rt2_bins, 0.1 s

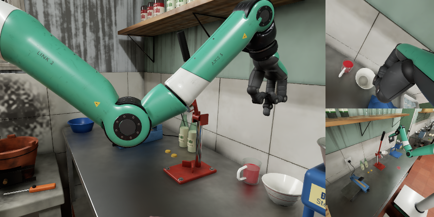R 752 -207 336, 0 0 -100, 100 0 0, 0, tips 38 61 106, 25 69 156, 8 56 99. Camera 194 -561 461, 50 84 -20, 86 -51 1

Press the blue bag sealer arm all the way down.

0 128 128 128 128 128 128 255 128 128 127 128 127 128 128 128 126
